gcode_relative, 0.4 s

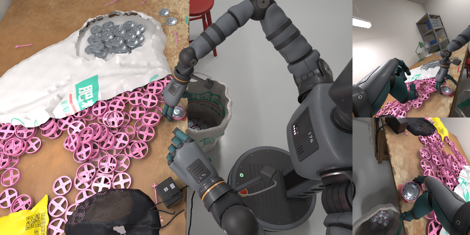R 480 -173 742, -14 -15 -98, 69 70 -20, 94, tips 15 -3 124, 23 112 120, 7 100 122, -10 40 65, -21 40 59. L 450 66 976, 28 -63 -73, -58 49 -65, 14, tips 17 -26 106, 17 -67 107, 6 -44 74, -10 -40 66, -22 -39 59. Camera 431 276 1511, 7 -46 -88, -100 -4 -6

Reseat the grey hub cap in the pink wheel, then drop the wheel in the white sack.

T1 G91 G1 X0.3 Y1.3 Z0.0 A1.8 B-1.4 C-0.1 S88.2
T1 M100 (index) -0.2 -10.6 2.6
T1 M100 (middle) -1.0 -3.8 3.6
T2 G91 G1 X0.2 Y0.1 Z-0.1 A0.0 B0.0 C0.0 S14.4
